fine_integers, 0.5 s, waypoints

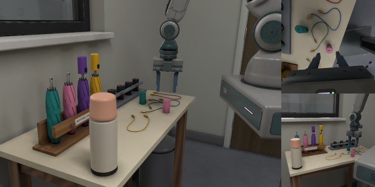R 363 -172 802, 0 0 -100, -100 10 0, 52. Base. Camera 472 770 1062, -1 -96 -29, -100 0 2
36302,-17220,80155,21127,-23248,97,5183,0,0,0

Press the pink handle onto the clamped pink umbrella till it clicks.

35971,-17611,78904,22142,-22316,59,5183,-6,0,1
